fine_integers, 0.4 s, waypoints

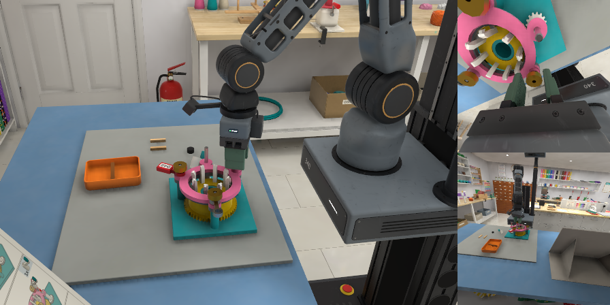R 381 67 112, -1 0 -100, -34 -94 1, 34. Base. Camera 529 799 573, -15 -84 -52, -99 16 3
38117,6656,11191,30883,-5464,-119,3384,0,0,0

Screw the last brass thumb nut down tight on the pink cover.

38143,6592,11289,29805,9872,-194,3384,1,3,0
